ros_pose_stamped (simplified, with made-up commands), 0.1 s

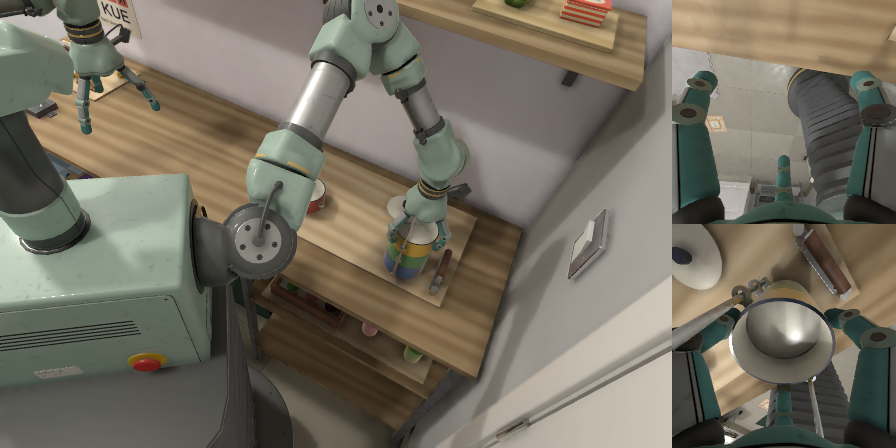R 222 -571 138, 5 -4 -100, -94 34 -6, 95, tips 0 -58 147, 47 27 147, -47 26 146. L 506 60 299, 0 0 -100, 0 -100 0, 142, tips 0 82 147, 71 -41 147, -71 -41 147. Base. Camera -298 -219 854, 61 -19 -77, -18 -98 10
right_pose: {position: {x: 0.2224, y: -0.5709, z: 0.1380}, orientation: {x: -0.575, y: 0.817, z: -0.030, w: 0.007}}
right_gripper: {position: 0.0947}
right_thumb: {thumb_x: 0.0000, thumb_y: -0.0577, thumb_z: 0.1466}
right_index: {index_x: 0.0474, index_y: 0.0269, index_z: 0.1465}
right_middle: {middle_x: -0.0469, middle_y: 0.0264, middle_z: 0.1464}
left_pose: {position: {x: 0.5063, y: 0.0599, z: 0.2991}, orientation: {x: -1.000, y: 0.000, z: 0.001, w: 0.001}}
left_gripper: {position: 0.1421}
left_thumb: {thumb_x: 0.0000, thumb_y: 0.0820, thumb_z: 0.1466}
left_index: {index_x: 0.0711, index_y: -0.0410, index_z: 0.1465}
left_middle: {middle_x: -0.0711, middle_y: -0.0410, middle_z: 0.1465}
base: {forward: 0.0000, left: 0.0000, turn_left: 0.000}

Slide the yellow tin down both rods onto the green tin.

right_pose: {position: {x: 0.2223, y: -0.5710, z: 0.1385}, orientation: {x: -0.575, y: 0.817, z: -0.029, w: 0.007}}
right_gripper: {position: 0.0818}
right_thumb: {thumb_x: 0.0000, thumb_y: -0.0587, thumb_z: 0.1466}
right_index: {index_x: 0.0484, index_y: 0.0269, index_z: 0.1465}
right_middle: {middle_x: -0.0469, middle_y: 0.0273, middle_z: 0.1464}
left_pose: {position: {x: 0.5064, y: 0.0601, z: 0.2991}, orientation: {x: -1.000, y: 0.000, z: 0.001, w: 0.001}}
base: {forward: 0.0001, left: 0.0000, turn_left: 0.000}
